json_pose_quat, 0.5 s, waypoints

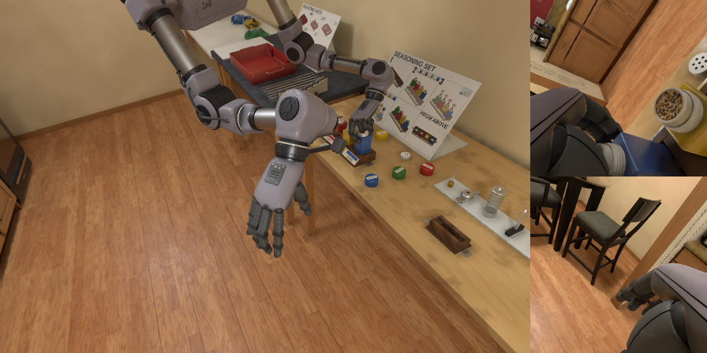R 576 -420 323, 13 -4 -99, -2 -100 3, 96, tips 15 -12 123, 26 105 124, 5 106 125, -16 106 122, -40 102 103. L 438 234 96, 29 -17 -94, 50 87 0, 40, tips 15 -17 124, 23 -72 125, 5 -72 125, -12 -42 56, -28 -40 51. Base. Camera 833 -737 809, -53 55 -64, 79 60 -13
{"right": {"position": [0.576, -0.420, 0.323], "rotation": [0.018, 0.998, -0.011, 0.066], "gripper": 0.096, "thumb": [0.015, -0.012, 0.123], "index": [0.026, 0.105, 0.124], "middle": [0.005, 0.106, 0.125], "ring": [-0.016, 0.106, 0.122], "little": [-0.040, 0.102, 0.103]}, "left": {"position": [0.438, 0.234, 0.096], "rotation": [0.163, 0.255, 0.952, -0.044], "gripper": 0.040, "thumb": [0.015, -0.017, 0.124], "index": [0.023, -0.072, 0.125], "middle": [0.005, -0.072, 0.125], "ring": [-0.012, -0.042, 0.056], "little": [-0.028, -0.040, 0.051]}, "base": [0.000, 0.000, 0.000]}

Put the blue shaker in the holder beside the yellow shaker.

{"left": {"position": [0.438, 0.234, 0.074], "rotation": [0.163, 0.255, 0.952, -0.043], "gripper": 0.026, "thumb": [0.017, -0.044, 0.118], "index": [0.022, -0.059, 0.122], "middle": [0.005, -0.059, 0.121], "little": [-0.027, -0.040, 0.051]}}
